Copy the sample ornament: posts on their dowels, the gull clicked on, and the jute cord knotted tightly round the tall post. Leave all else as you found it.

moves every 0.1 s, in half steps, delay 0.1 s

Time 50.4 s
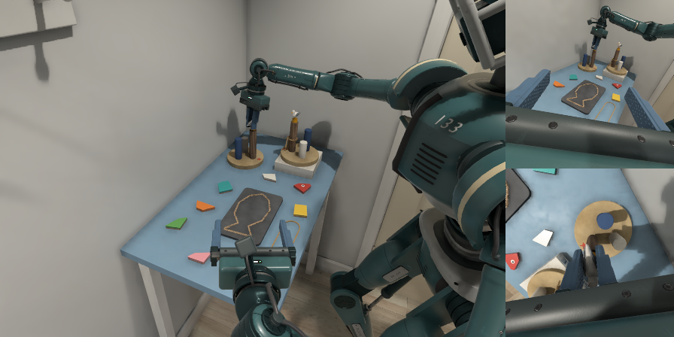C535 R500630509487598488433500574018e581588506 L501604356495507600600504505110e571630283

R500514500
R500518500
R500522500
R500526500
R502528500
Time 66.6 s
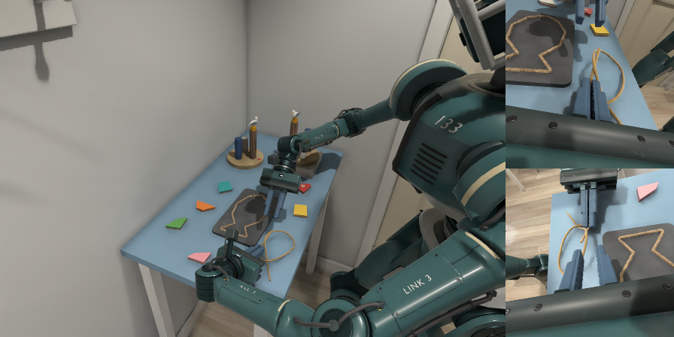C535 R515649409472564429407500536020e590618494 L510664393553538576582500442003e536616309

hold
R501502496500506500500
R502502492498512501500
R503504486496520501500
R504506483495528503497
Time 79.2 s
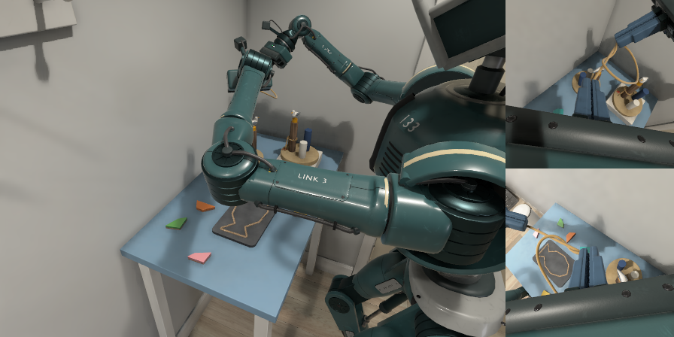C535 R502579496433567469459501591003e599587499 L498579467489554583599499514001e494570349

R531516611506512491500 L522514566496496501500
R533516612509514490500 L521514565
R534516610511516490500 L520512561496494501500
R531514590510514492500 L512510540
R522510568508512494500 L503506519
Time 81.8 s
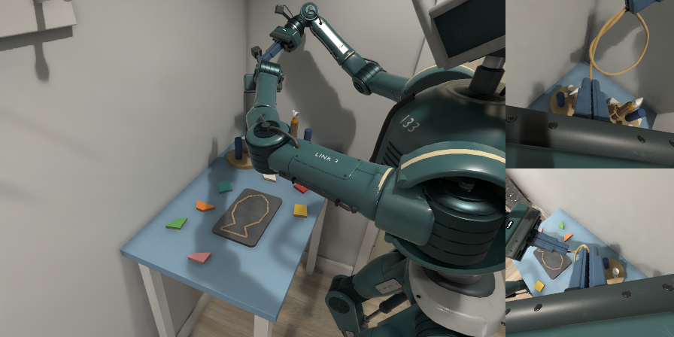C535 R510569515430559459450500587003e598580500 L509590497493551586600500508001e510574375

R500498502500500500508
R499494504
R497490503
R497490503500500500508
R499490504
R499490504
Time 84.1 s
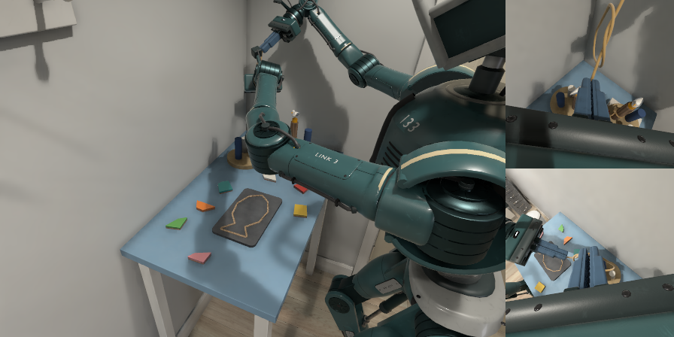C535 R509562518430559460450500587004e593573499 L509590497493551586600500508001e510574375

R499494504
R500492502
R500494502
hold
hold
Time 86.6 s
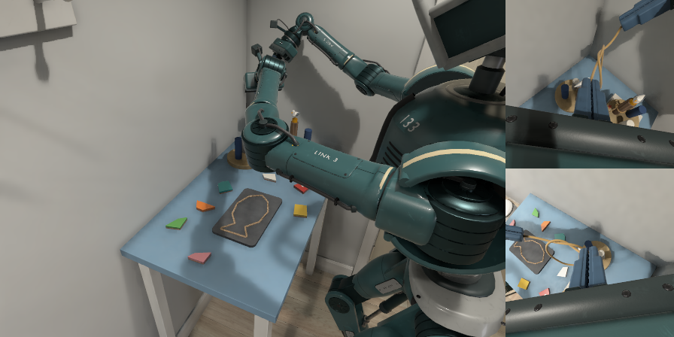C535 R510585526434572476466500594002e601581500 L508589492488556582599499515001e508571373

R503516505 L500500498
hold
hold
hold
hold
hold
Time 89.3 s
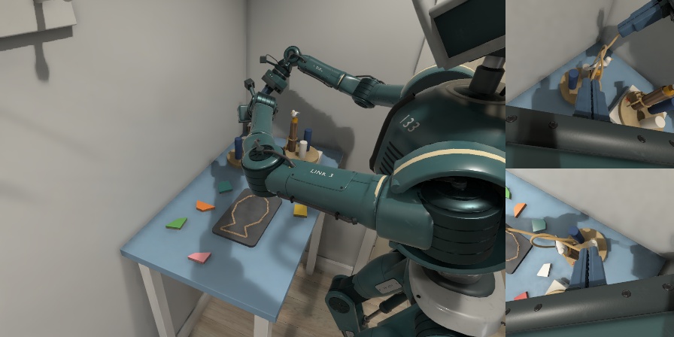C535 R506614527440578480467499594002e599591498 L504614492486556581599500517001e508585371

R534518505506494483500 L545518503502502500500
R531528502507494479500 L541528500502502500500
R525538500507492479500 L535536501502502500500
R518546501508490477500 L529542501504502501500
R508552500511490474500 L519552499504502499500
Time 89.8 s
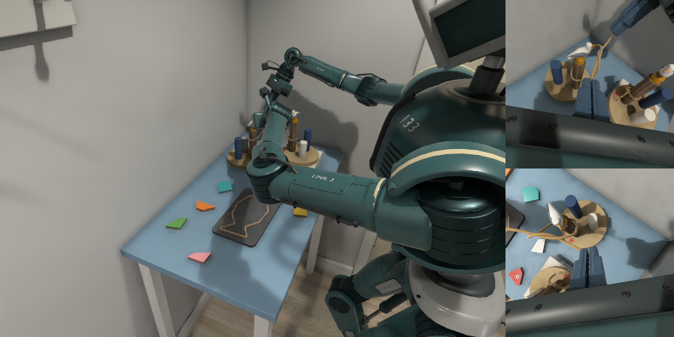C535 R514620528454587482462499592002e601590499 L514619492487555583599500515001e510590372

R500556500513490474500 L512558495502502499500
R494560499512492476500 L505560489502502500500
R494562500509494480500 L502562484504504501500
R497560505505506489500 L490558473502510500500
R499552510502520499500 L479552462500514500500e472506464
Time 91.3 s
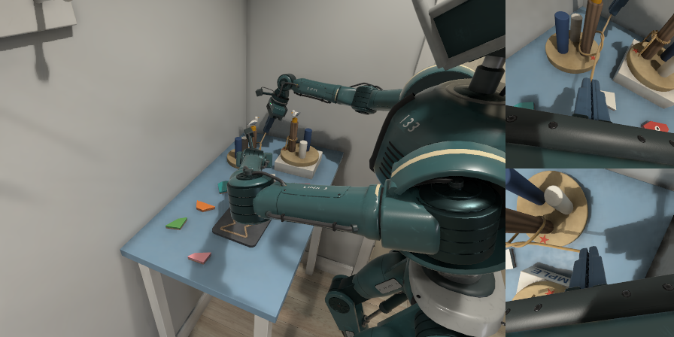C535 R515646533465594496489500599002e599597496 L507645476506552585600499493001e501591358

hold
R502502500501506502500 L496502499500502502500
R502506500501512504500 L488504497500504502500
R501510502499516504500 L478508496498508501500
R501512504499522506500 L470510495498510501500
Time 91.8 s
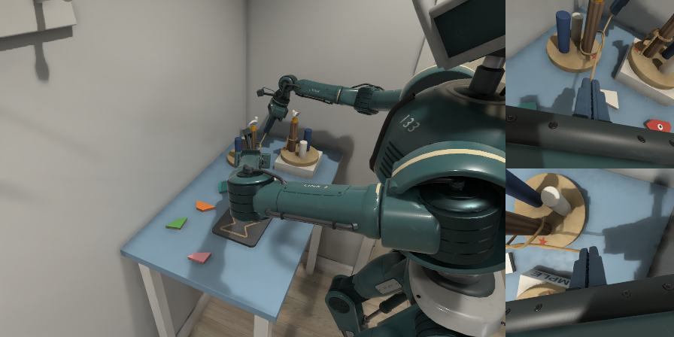C535 R515647533463593499495500600002e600597496 L505646476508553585600500491001e501590359

R503514505502526509500 L468514490500514500500
R504514507502530509500 L462514486500516500500
R505514512502530509500 L459514481500516500500
R505514514502526507500e516514496 L460512477500514502500
R505510514501518504500 L463510474500510502500
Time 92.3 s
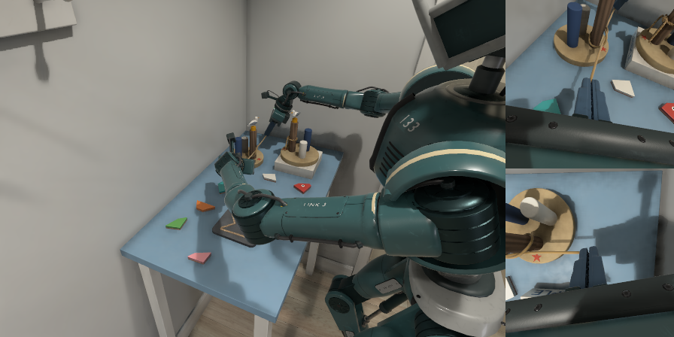C535 R516650535458590508519500598002e606600496 L496649473518553583598500479001e505601357

R505504514501510502500 L469504476
R504502516 L476502479
R504500516 L486500482
R502500515 L488500482
R502500515 L490500483
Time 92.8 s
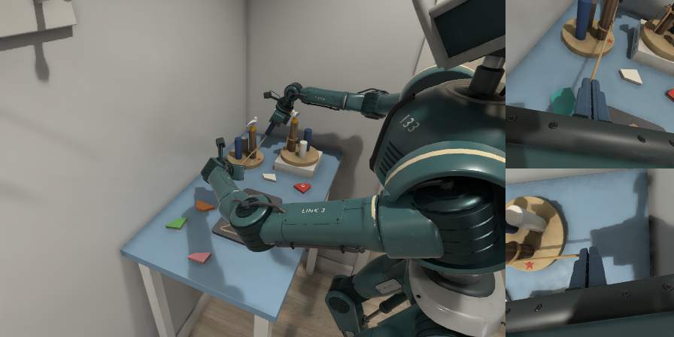C535 R517652539457589513528500596002e607601496 L489650467521554582597500475000e504603354

R504500516 L488502482
R508498518 L484502481
R511498521 L483502479
R512498524 L481502479
R512498526505504497500 L479504478
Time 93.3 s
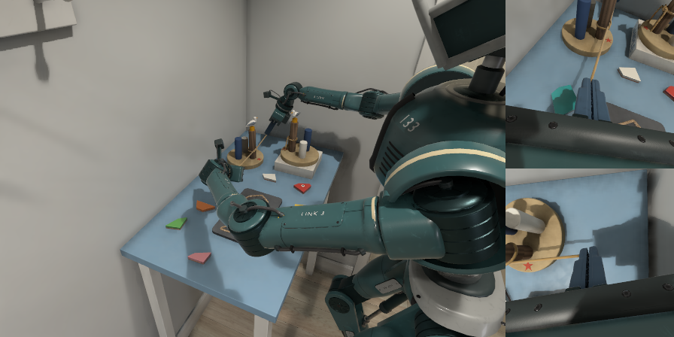C535 R517652541456589511527502596001e605601495 L489649465522553582597500474000e503604351

R514498526 L477504476
hold
hold
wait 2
R516498525
R516498527 L480504482
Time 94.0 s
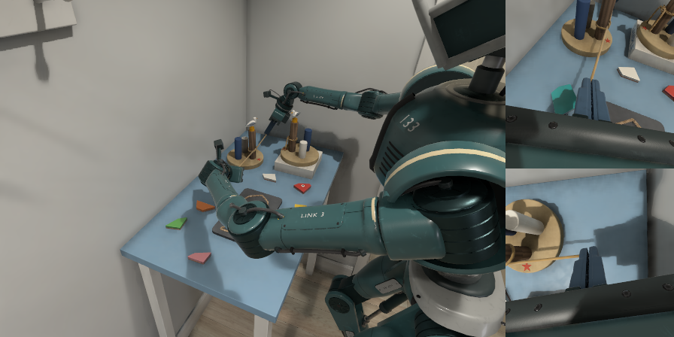C535 R517652541456589510527503596001e605601495 L489649465523552582596500474000e503604351

R517498529 L479506484
R517498529 L479506484
R517498529 L481504485
R518498527
hold
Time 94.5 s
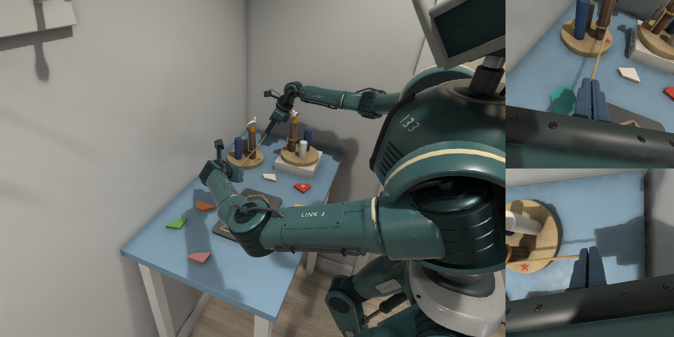C535 R517652543456589509526503596001e604600495 L489649466523552582596500474000e503604352

L480504482
hold
hold
R513500520 L483504485
R511500515 L488502491
R508500510 L491502494
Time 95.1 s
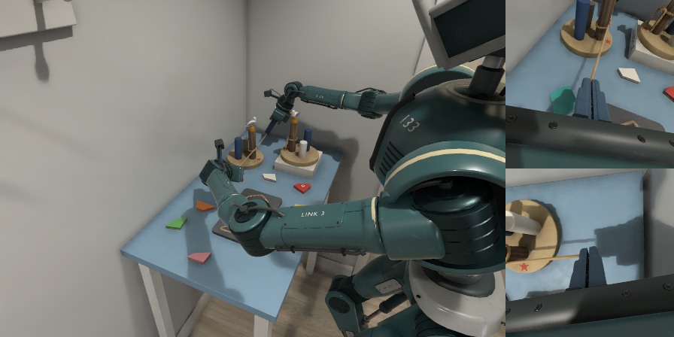C535 R517652543456589510527503596001e604600495 L489649466522552582597500474000e503604352

R503500503 L497500497
R500500498 L500500500
R499502496502502499518 L501500502498500501519
L501500502
R499500498
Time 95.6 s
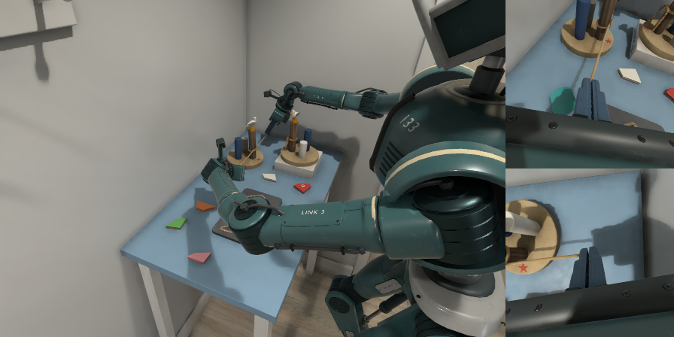C535 R517652542457589513529500596005e605601495 L489649467521553582597500475006e503603353

hold
hold
hold
R500498500500500500505 L500498498500500500505
R502482499 L497488487
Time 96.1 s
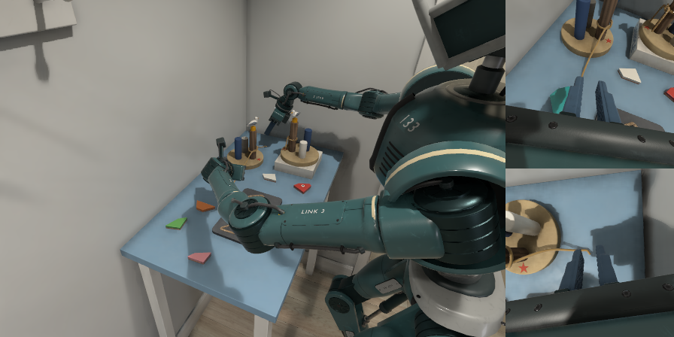C535 R517652542457589513529500596019e605601495 L489649467521554582597500475020e503603353

R507462498500500500509 L492474475500500500513
R504436499 L491448469
R498416501500500500508 L492424467500500500508
R493406504 L493412471
R491412504500500500503 L495414480500500498503
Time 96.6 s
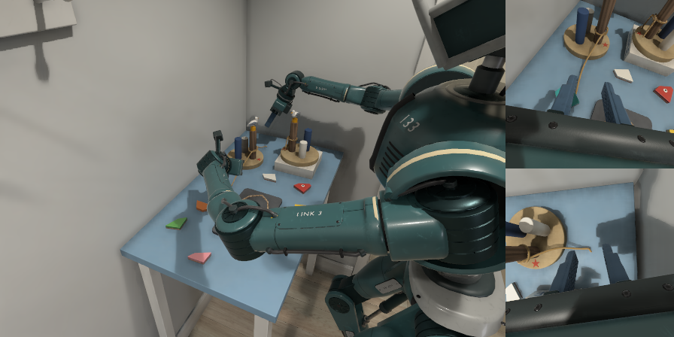C535 R518638542457589513529500596041e607596498 L488638460521554582597501475041e497597343

R491432504 L497430489
R493456502 L500454494
R498478501 L499476498
hold
L500500500
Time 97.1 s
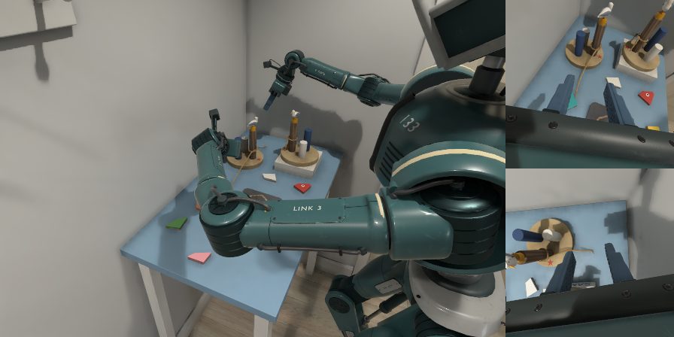C535 R516622543457589513529500596044e604590499 L487623457521554582597500475044e493588338

hold
hold
hold
hold
hold
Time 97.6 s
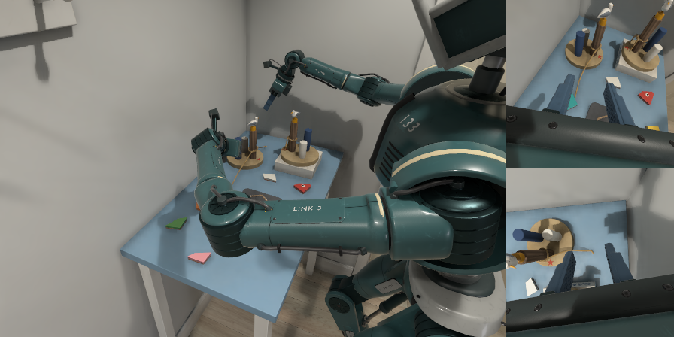C535 R516622543457589513529500596044e604590499 L487623457521554582597500475044e493588338

hold
hold
hold
hold
hold
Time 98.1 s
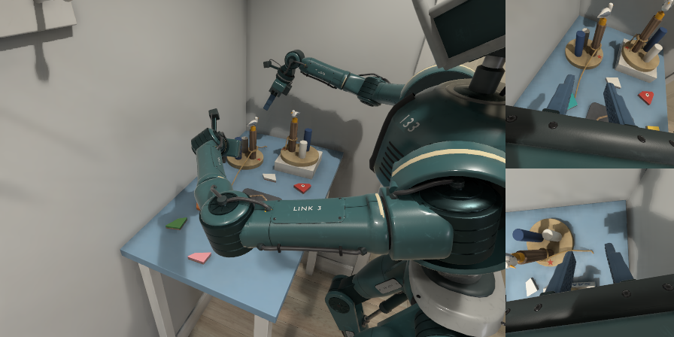C535 R516622543457589513529500596044e604590499 L487623457521554582597500475044e493588338

done
